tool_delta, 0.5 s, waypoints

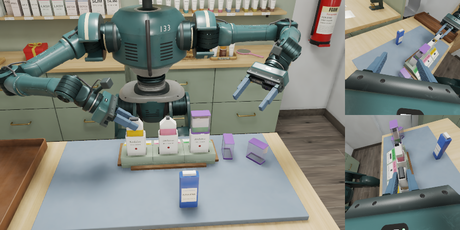R -118 472 721, 82 58 4, 6 -2 -100, 23. L 222 402 736, -63 53 -57, -67 0 74, 80. Base. Camera 640, 0 52 85, 100 0 0

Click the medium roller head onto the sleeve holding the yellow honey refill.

R499500501501499501520 L486505510491497505497 B500500500
